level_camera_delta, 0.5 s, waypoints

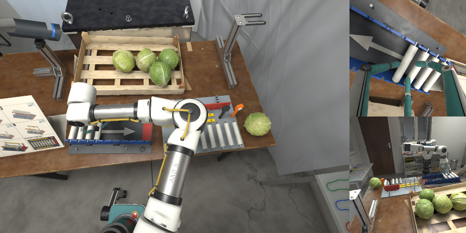R -365 777 298, -24 97 1, -97 -24 1, 46, tips 0 -29 200, 26 15 200, -26 15 200. Base. Camera 868, 3 91 41, 100 -3 0

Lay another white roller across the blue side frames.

R536363498499557495501t500500500i500500500m500500500
